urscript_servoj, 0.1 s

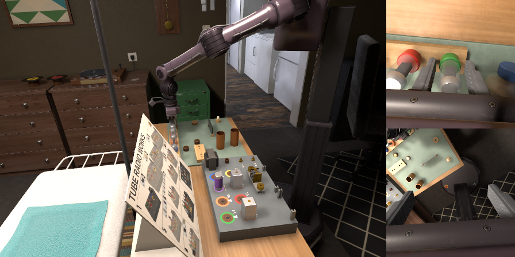R joints 149 -11 -117 71 -77 67 165, 436 88 574, 0 0 -100, 0 -100 0, 110. L joints 66 32 -97 49 -62 -3 136, 560 306 47, 0 0 -100, 48 -88 0, 42. Torso joints 934. Base. Camera 41 1250 595, 35 -81 -46, -93 -38 -5
servoj([2.6043, -0.1995, -2.0438, 1.2340, -1.3487, 1.1696, 2.8770]) # right
rq_move(0) # right
servoj([1.1596, 0.5636, -1.6889, 0.8537, -1.0887, -0.0472, 2.3729]) # left
rq_move(157) # left
set_torso([0.934])
set_base([0.000, 0.000, 0.0000])

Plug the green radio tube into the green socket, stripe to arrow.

servoj([2.6043, -0.2005, -2.0441, 1.2331, -1.3487, 1.1703, 2.8770]) # right
servoj([1.1526, 0.5610, -1.6885, 0.8455, -1.0791, -0.0447, 2.3670]) # left
rq_move(249) # left
